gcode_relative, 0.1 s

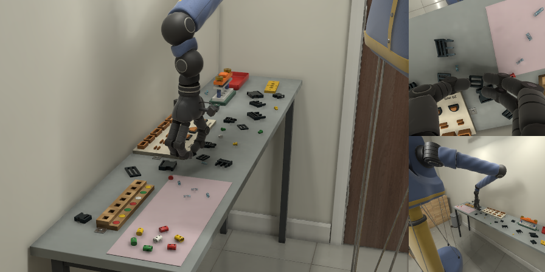R 579 -332 43, -1 0 -100, 63 78 -1, 22, tips 0 -24 159, 15 20 160, -15 20 160. Base. Camera 648 1337 722, -6 -93 -35, -100 6 1

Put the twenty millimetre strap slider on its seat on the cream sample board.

G91 G1 X3.2 Y-3.9 Z7.2 A0.0 B-0.5 C0.5 S7.2
